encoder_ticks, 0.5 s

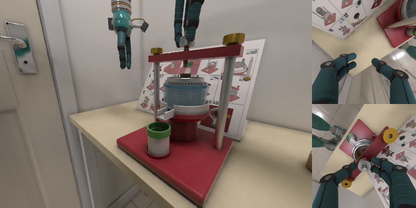R joints 145 19 -80 69 116 -94 48, 433 155 245, 0 -1 -100, 82 57 0, 32, tips 0 -25 145, 12 24 146, -12 24 146. L joints 108 99 -64 105 -73 99 -104, 465 385 201, -1 0 -100, -75 -66 1, 35, tips 0 27 146, 12 -26 147, -12 -26 147. Torso joints 363. Base. Head 34 15. Camera 169 53 174, 80 55 -26, 56 -83 0
3701,2263,1134,2836,3364,982,2592,32,0,-25,145,12,24,146,-12,24,146,3279,3172,1323,3238,1214,3179,862,35,0,27,146,12,-26,147,-12,-26,147,363,0,0,2048,2439,2219

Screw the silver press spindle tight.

3659,2254,1205,2836,3299,936,1871,32,0,-24,145,12,24,146,-12,23,146,3280,3173,1324,3238,1215,3181,863,35,0,27,145,12,-26,147,-12,-27,146,362,0,0,2048,2437,2218
